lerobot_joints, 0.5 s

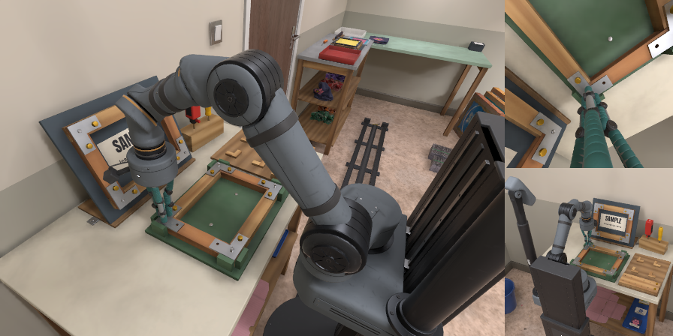R joints -73 72 34 88 -19 69 66, 511 158 47, 0 0 -100, -99 -11 0, 11. Torso joints 699. Base. Camera 124 487 582, 32 -72 -62, -89 -46 7
{"j1.pos": -73.0, "j2.pos": 71.7, "j3.pos": 33.6, "j4.pos": 88.1, "j5.pos": -19.0, "j6.pos": 68.5, "j7.pos": 65.9, "grip.pos": 9, "t1.pos": 699.2, "forward.pos": 0.0, "left.pos": 0.0, "turn_left.pos": 0.0}

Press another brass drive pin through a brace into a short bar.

{"j1.pos": -71.7, "j2.pos": 72.0, "j3.pos": 31.1, "j4.pos": 88.7, "j5.pos": -19.6, "j6.pos": 70.8, "j7.pos": 63.7, "grip.pos": 14, "t1.pos": 699.2, "forward.pos": 0.0, "left.pos": 0.0, "turn_left.pos": 0.0}
